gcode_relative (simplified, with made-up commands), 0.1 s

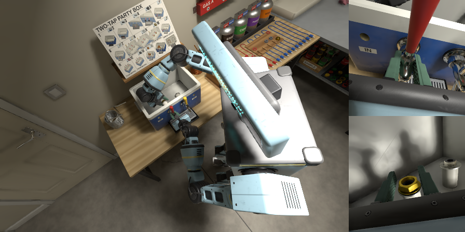R 461 -329 147, -40 -29 -87, -71 -50 50, 42. L 387 -218 163, 56 -74 -37, -80 -60 -2, 23. Base. Camera 207 273 1079, 17 -46 -87, -99 -5 -16

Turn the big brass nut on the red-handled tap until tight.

T1 G91 G1 X0.1 Y0.4 Z0.0 A0.2 B-0.2 C0.0 S42.1
T2 G91 G1 X0.0 Y0.0 Z0.0 A0.0 B0.0 C0.0 S0.3
